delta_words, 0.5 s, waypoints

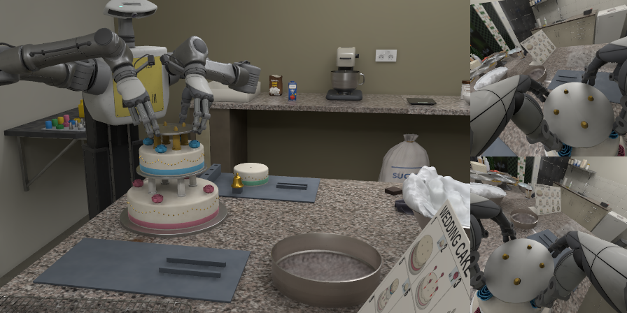R -233 283 1345, 25 96 10, 28 2 -96, 91, tips 10 -3 134, 24 107 135, 7 101 135, -11 44 68. L -134 284 1389, -25 96 -13, -54 -2 84, 90, tips 10 3 134, 25 -106 135, 7 -99 136, -11 -46 61. Base. Camera 547, 0 26 96, 100 1 0

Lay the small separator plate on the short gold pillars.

R right 1 down 2 away 1 tipaway 0 close 18t499506500i502493501m500498500r500501495 L left 2 down 2 near 1 tipaway 0 close 17t500486501i501508501m500502500r500501501
